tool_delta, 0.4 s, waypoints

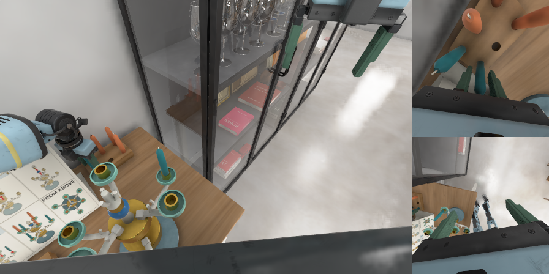R 209 165 317, 1 100 0, 97 -1 -25, 110. L -427 580 377, 0 100 0, 97 0 -24, 36. Base. Camera 667, 0 75 66, 100 0 0

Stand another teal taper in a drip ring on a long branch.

R500500500500500500500 L500500497500500498477 B500500500
